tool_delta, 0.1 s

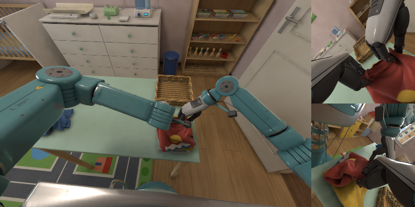R 142 477 270, -1 100 -1, -99 -1 -11, 1, tips 18 41 125, 20 59 124, 3 53 126. L 32 478 282, 0 100 0, -2 0 -100, 1, tips 13 -31 124, 22 -46 124, 3 -47 126. Base. Camera 1375, 0 79 61, 100 0 0

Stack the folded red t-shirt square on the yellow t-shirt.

R489495511501499499499t500522491i500489496m501493495 L503490511500500500499t505476492i497513495m502508496 B500500500
